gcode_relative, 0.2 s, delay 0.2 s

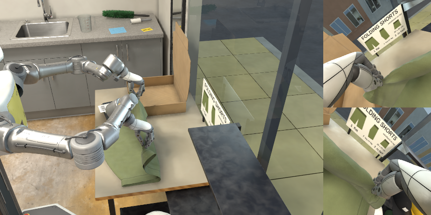R 667 -154 175, 3 -11 -99, 99 -10 4, 0, tips 17 40 135, 26 55 136, 8 56 138, -11 51 132. L 692 161 238, 3 0 -100, -100 6 -3, 0, tips 17 -40 135, 25 -53 135, 6 -54 136, -11 -51 132. Base. Camera 474 -1244 1139, 20 80 -57, 97 -24 0

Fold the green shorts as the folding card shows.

T1 G91 G1 X-4.4 Y0.3 Z-4.7 A0.1 B-1.5 C-0.5 S0.0
T2 G91 G1 X-12.0 Y1.2 Z-6.5 A-0.3 B-1.9 C0.0 S0.0
